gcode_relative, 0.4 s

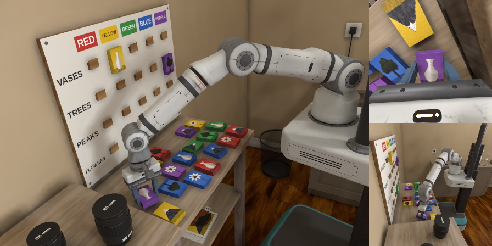R 412 615 793, 0 0 -100, 28 96 0, 55. Camera -200 1028 1436, 62 -63 -47, -74 -66 -9

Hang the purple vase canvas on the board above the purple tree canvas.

G91 G1 X18.8 Y-33.9 Z52.2 A5.8 B-1.4 C-12.5 S54.4
